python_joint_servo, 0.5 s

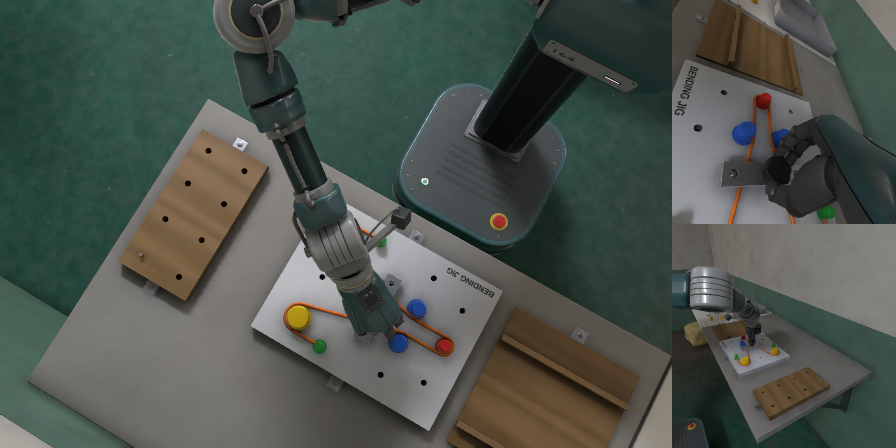R joints 97 44 -123 101 100 -25 -15, 531 -73 68, 0 0 -100, 46 89 0, 27, tips 17 26 124, 24 69 125, 5 67 125, -10 43 56, -22 42 51. Torso joints 695. Base. Camera 622 -97 1184, -16 -9 -98, -50 87 0
arm.servo_j([1.699, 0.768, -2.147, 1.757, 1.748, -0.443, -0.262])
arm.gripper.move(0.027)
arm.move_thumb(0.017, 0.026, 0.124)
arm.move_index(0.024, 0.069, 0.125)
arm.move_middle(0.005, 0.067, 0.125)
arm.move_ring(-0.010, 0.043, 0.056)
arm.move_little(-0.022, 0.042, 0.051)
torso.move(0.695)
base.move(0.000, 0.000, 0.000)

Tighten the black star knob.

arm.servo_j([1.629, 0.796, -2.040, 1.945, 0.870, -0.701, 0.984])
arm.gripper.move(0.012)
arm.move_thumb(0.018, 0.050, 0.116)
arm.move_index(0.022, 0.057, 0.122)
arm.move_middle(0.006, 0.056, 0.120)
arm.move_ring(-0.011, 0.043, 0.056)
torso.move(0.692)
